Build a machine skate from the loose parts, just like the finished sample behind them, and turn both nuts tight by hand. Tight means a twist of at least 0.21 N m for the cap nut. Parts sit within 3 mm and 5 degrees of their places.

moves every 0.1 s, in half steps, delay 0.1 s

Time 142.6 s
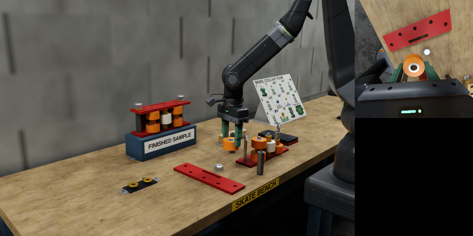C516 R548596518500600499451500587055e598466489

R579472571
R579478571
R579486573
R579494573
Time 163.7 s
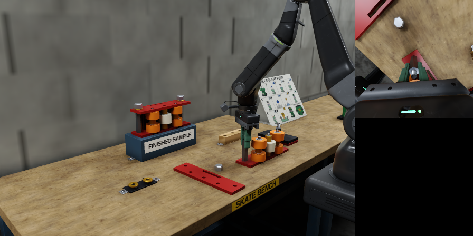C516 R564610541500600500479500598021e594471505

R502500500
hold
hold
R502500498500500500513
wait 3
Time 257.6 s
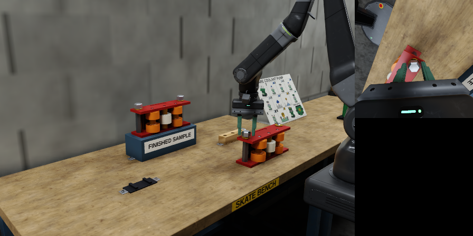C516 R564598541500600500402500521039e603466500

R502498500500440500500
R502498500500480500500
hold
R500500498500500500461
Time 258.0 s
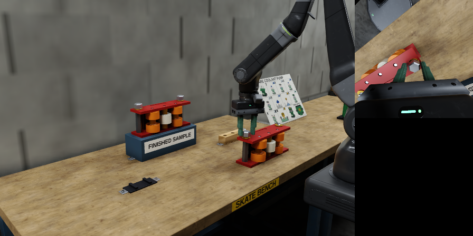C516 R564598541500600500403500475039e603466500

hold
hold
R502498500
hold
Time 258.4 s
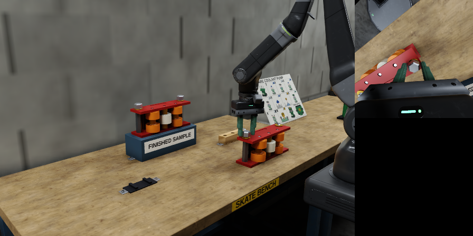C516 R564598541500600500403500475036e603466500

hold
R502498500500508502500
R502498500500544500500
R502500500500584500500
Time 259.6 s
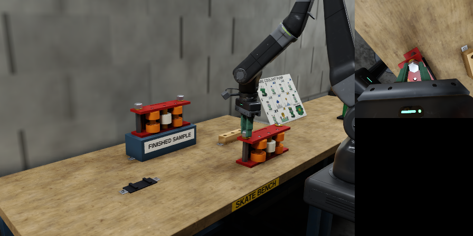C516 R564598541500600500482500598028e603466500

R504500500500604500500
R504500500500606500500
R504500500500606500500
R504498500500604500500
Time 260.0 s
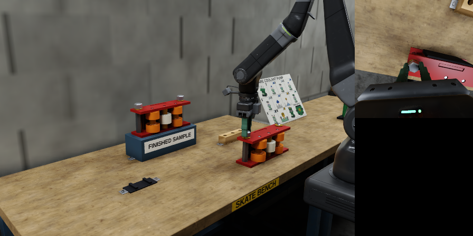C516 R564598541500600500550500587028e603466500

R504498500500604500500
R504498500500606500500
R504498500500606500500
R502498500500604500500
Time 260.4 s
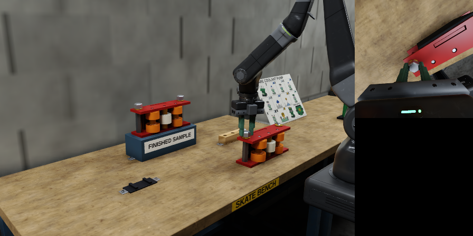C516 R564598541500600500599500514028e603466500

R502498500500604500500
R502498500500606500500
R502498500500606500500
R502498500500604500500
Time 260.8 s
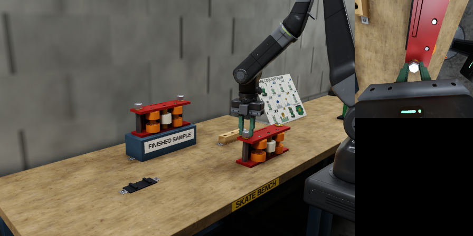C516 R564598541500600500579500439028e603466500

R502498500500604500500
R502498500500606500500
R502498500500606500500
R502498500500598500500
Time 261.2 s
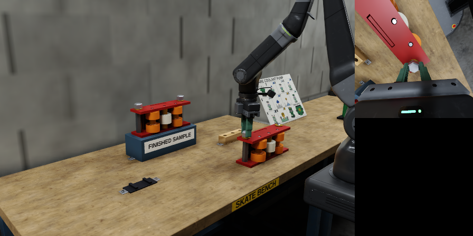C516 R564598541500600500510500401028e603466501

R502498500500560500500
R502498500500520500500
hold
hold
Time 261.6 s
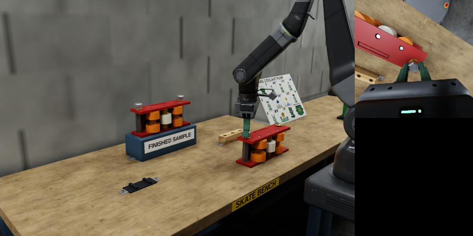C516 R564598541500600500474500403028e603466501

R502498500500500500511
hold
hold
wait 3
R502500500500476500500
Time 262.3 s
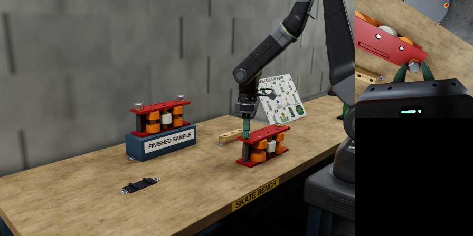C516 R564598541500600500474500404039e603466501

R502500500500434500500
R502500498500404500500
R502498498500396500500
R502498500500394502500
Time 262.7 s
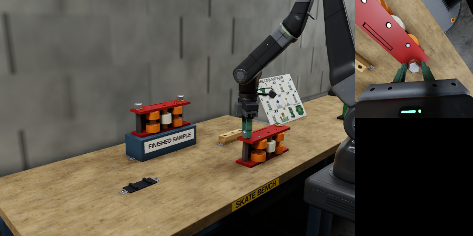C516 R564598541501600500517500401039e603466501

R502500500500394500500
R502500500500396500500
R500498500500396500500
R500498500500394500500
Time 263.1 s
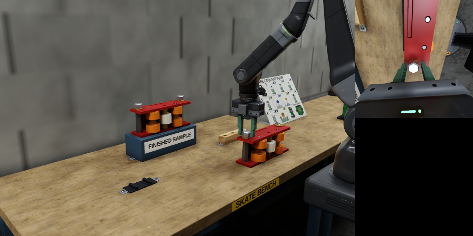C516 R564598541500600500577500436039e603466500

R500500500500394500500
R502500500500396500500
R502498500500396500500
R502498498500396500500
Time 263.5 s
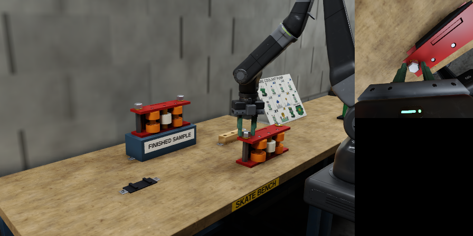C516 R564598542500600500598500521039e603466501

R502500498500394500500
R502500500500394500500
R502498500500396500500
R500498500500396500500
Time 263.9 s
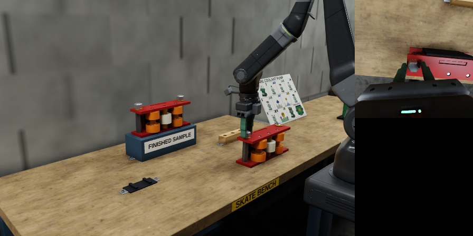C516 R564598541500600500561500579039e603466501

R500500500500394500500
R502500500500394500500
R502498498502396500500
R502498498502396500500
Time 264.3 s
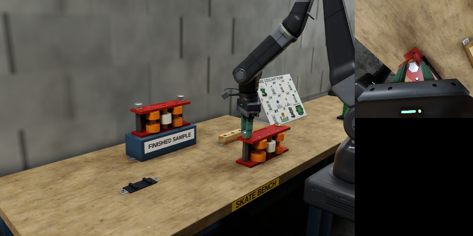C516 R564598542500600499475501597039e603466501

R502500500500394500500
R502500500500394500500
R502498500500396500500
R502498500500396500500
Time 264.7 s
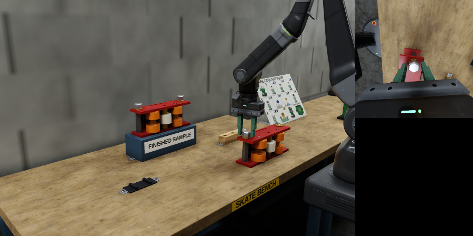C516 R564598541500600500413500549039e603466501

R502500500500396500500
R502500498500418500500
R500498498500462500500
R500498500
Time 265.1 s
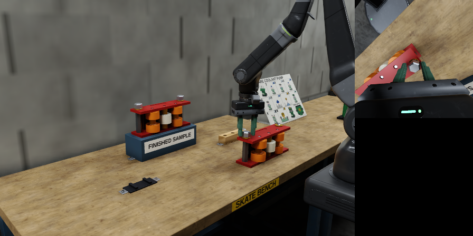C516 R564598541501600500402500478039e603466501

R502500500500500502500
R502500500500500500461
R502498500500500500500
hold
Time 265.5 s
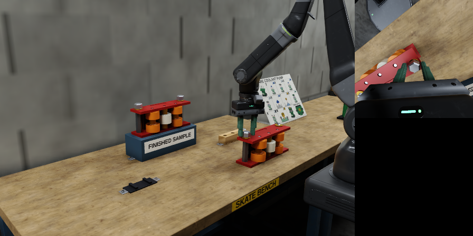C516 R564598541500600500403500474039e603466501

hold
hold
hold
hold
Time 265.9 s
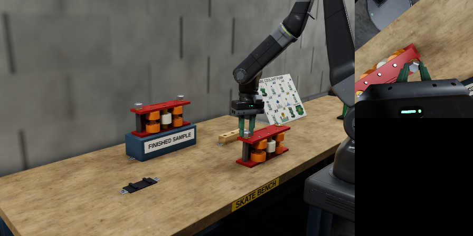C516 R564598541500600500403500474028e603466501

hold
R502500500500524500500
R502500500500566500500
R502500500500594500500
R502500500500602500500
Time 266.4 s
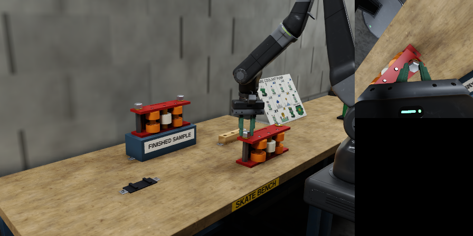C516 R564598541500600500400500498028e603466501

R502500500500604500500
R502500500500604500500
R502500500500602500500
R502500500500602500500
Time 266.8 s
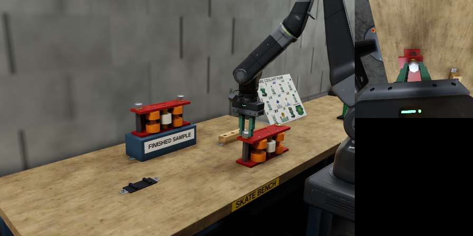C516 R564598541500600500428500569028e603466501

R502500500500604500500
R502500500500604500500
R502500500500604500500
R502500500500604500500
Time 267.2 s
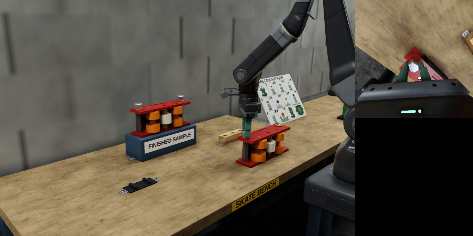C516 R564598541500600500498500600028e603466501

R502500500500604500500
R502500500500604500500
R502500500500602502500
R502500500500602502500
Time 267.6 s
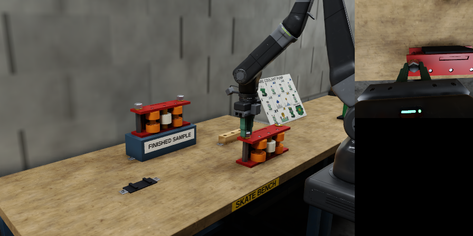C516 R564598541500600500577500564028e603466501

R502500500500604500500
R502500500500604500500
R502500500500604500500
R502500500500604500500
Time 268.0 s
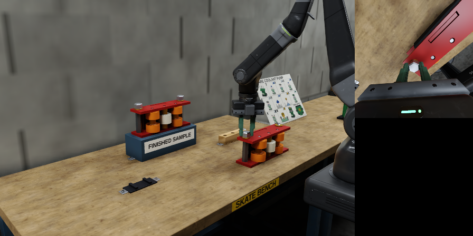C516 R564598541500600500600500500028e603466501

R502500500500604500500
R502500500500604500500
R502500500500602500500
R504500500500602500500
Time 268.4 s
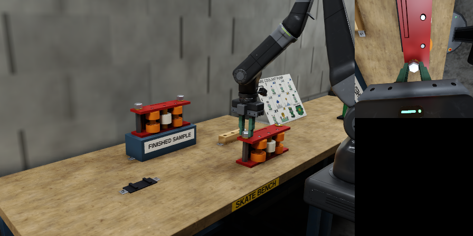C516 R564598541500600500570500428028e603466501

R504500500500580500500
R504500500500540500500
hold
hold
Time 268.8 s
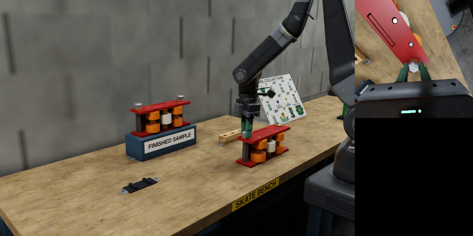C516 R564598541500600500522500403028e603466501

R502500500500502500516
hold
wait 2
R502498500
hold
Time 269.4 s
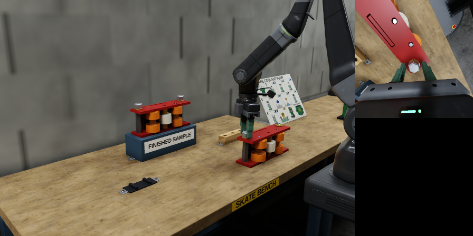C516 R564598541500600500521500402044e603466501

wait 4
R500500498
hold
hold
hold
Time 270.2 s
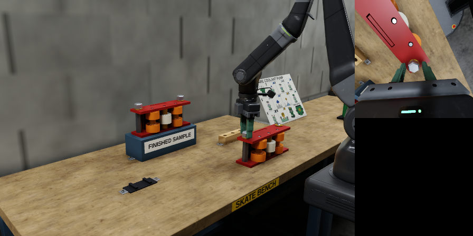C516 R564598541500600500521500402044e603466501

R502486500
R502468500
R505448506500494500500
R506436518500486500503
R507446539500468500500
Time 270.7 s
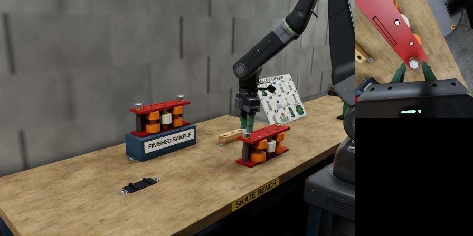C516 R564592542500600500523500403044e608464498

R511468561500452500500
R513492581500438500500
R516508591500430500500
R516520593500428500500
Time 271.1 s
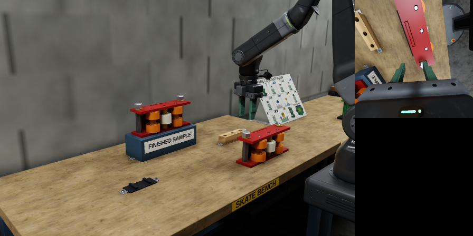C516 R566584555500600500554500416047e610464501

R518524593502426500500
R518526593502426500500
R516526591502426500500
R516526591502426500500
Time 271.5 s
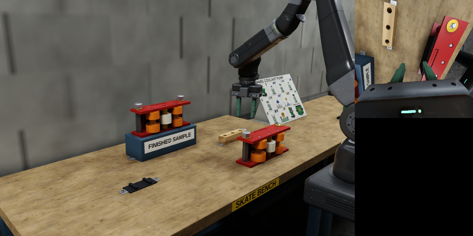C516 R570589576500600499591500458047e605469516

R516526593502428500500
R518526593502428500500
R518524591502426500500
R516524591500426500500
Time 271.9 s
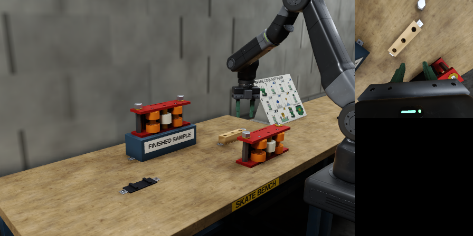C516 R573595597500600500599500512047e602478531

R516526591500426500500
R516526591502426500500
R516526591502428500500
R516528587502430500500
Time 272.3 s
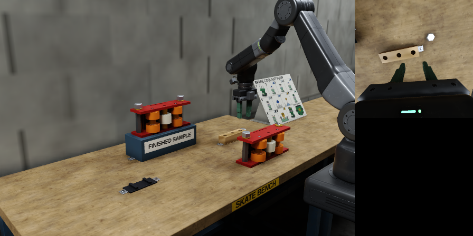C516 R577601617500600499577501564047e600489546

R515534579502436500500
R511546559502452500500
R507556538502468500500
R502548518502484500500
